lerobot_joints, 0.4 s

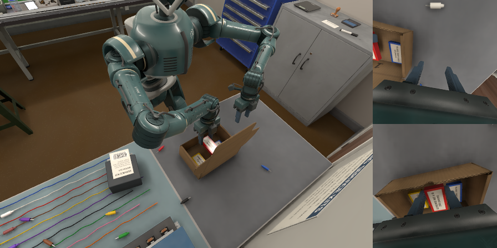R joints 93 26 -112 118 73 -74 108, 376 -72 67, 17 -4 -99, 20 98 0, 47. L joints 89 38 -97 112 79 -80 64, 436 118 117, 15 -2 -99, 20 98 1, 54. Torso joints 389. Base. Camera 588 -535 813, -35 49 -79, 74 67 9
{"right_j1.pos": 93.4, "right_j2.pos": 25.6, "right_j3.pos": -112.0, "right_j4.pos": 118.3, "right_j5.pos": 72.9, "right_j6.pos": -73.6, "right_j7.pos": 107.8, "right_grip.pos": 42, "left_j1.pos": 89.0, "left_j2.pos": 38.0, "left_j3.pos": -96.6, "left_j4.pos": 112.3, "left_j5.pos": 78.7, "left_j6.pos": -80.2, "left_j7.pos": 63.9, "left_grip.pos": 49, "t1.pos": 389.4, "forward.pos": 0.0, "left.pos": 0.0, "turn_left.pos": 0.0}

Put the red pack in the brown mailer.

{"right_j1.pos": 89.0, "right_j2.pos": 23.9, "right_j3.pos": -115.6, "right_j4.pos": 115.5, "right_j5.pos": 67.2, "right_j6.pos": -70.3, "right_j7.pos": 109.5, "right_grip.pos": 41, "left_j1.pos": 89.0, "left_j2.pos": 38.1, "left_j3.pos": -96.7, "left_j4.pos": 112.4, "left_j5.pos": 78.6, "left_j6.pos": -80.1, "left_j7.pos": 63.9, "left_grip.pos": 49, "t1.pos": 389.9, "forward.pos": 0.0, "left.pos": 0.0, "turn_left.pos": 0.0}
